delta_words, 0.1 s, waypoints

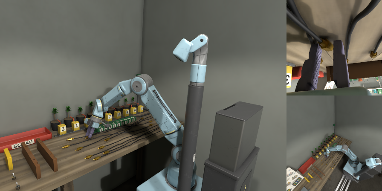R -301 490 958, -30 89 -34, 75 0 -66, 20. Base. Camera 510, 1 23 97, 100 -5 0

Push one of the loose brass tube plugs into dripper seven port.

R right 3 down 4 near 2 tipaway 0 B500500500
